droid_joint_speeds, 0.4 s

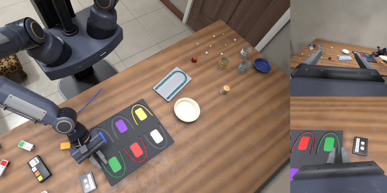R joints 31 45 32 98 75 -26 71, 632 -263 28, 66 1 -75, 2 -100 0, 17. L joints 37 -26 -57 130 60 86 54, 206 404 278, 98 -18 -7, -17 -98 11, 110. Torso joints 420. Camera 777 -225 775, -30 33 -89, 65 75 6

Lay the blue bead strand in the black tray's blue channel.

[-0.11, -0.22, 0.05, 0.26, -0.04, -0.43, 0.61, 0.78, 0.00, 0.00, 0.00, 0.00, 0.00, 0.00, 0.00, 0.00, 0.000]
